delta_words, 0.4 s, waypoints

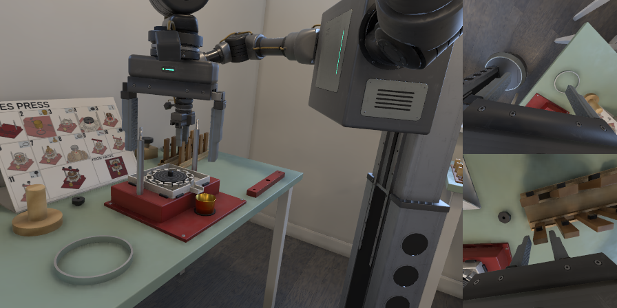R -168 306 1200, 0 100 0, 36 0 93, 37. L -74 118 430, 0 100 0, -99 0 15, 110. Base. Camera 1174, 2 27 96, 100 -9 0

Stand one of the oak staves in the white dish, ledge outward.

R right 1 down 9 tipaway 0 L right 0 B500500500
